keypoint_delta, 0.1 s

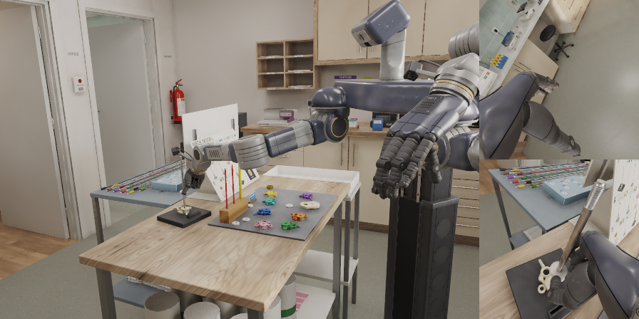R -238 461 1434, -40 91 -3, -7 0 100, 13, tips 18 26 107, 18 64 108, 6 44 66, -10 42 59, -21 41 53. L 259 180 577, 0 100 0, 92 0 40, 96, tips 15 12 123, 21 -106 124, 4 -106 125, -13 -107 122, -28 -104 102. Base. Camera 565, -1 23 97, 100 4 0

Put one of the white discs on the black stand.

R500541500499501513501501486t500502499i501495498m500500498r500500499l500501498 L500500500 B500500500
